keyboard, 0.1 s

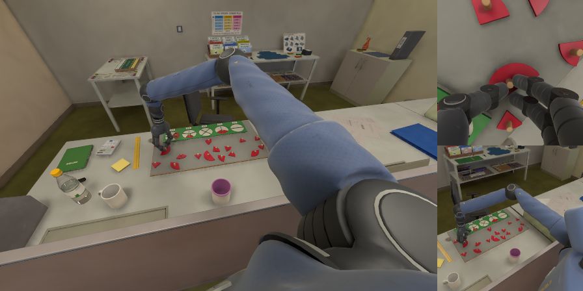R -341 680 743, -5 100 -5, -68 -7 -73, 2, tips 0 -14 176, 15 12 178, -15 9 177. Base. Head -34 42. Camera 728, 0 67 74, 100 0 0

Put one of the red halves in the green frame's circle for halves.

> d8 r12 w4 q3 x2
